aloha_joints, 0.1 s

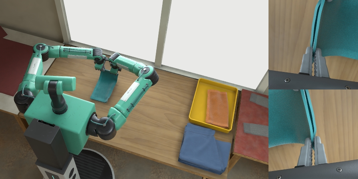R joints 103 20 -120 88 -86 56 155, 674 -67 86, 21 8 -97, 98 1 22, 6. L joints 89 21 -99 86 79 -72 -22, 672 36 88, 22 -7 -97, -97 -1 -22, 5. Torso joints 606. Base. Camera -609 -608 1780, 56 17 -81, 33 -94 3
[1.551, 0.364, -1.729, 1.505, 1.372, -1.250, -0.381, 0.05, 1.800, 0.346, -2.103, 1.530, -1.503, 0.973, 2.710, 0.05, 0.606, 0.000, 0.000, 0.000]

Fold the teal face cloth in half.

[1.579, 0.394, -1.745, 1.611, 1.255, -1.226, -0.276, 0.06, 1.856, 0.363, -2.137, 1.639, -1.654, 0.916, 2.866, 0.06, 0.606, 0.000, 0.000, 0.000]
